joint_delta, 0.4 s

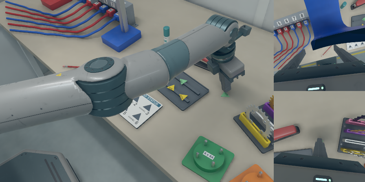R joints 92 30 -106 37 -82 69 -161, 861 -442 30, 25 -5 -97, -22 -98 0, 0. L joints 109 19 -90 77 -74 100 -120, 662 79 260, 0 0 -100, 0 -100 0, 128. Torso joints 599. Camera 353 -760 670, 32 59 -74, 81 -58 -11

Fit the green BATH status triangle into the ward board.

R487500498494491476520501
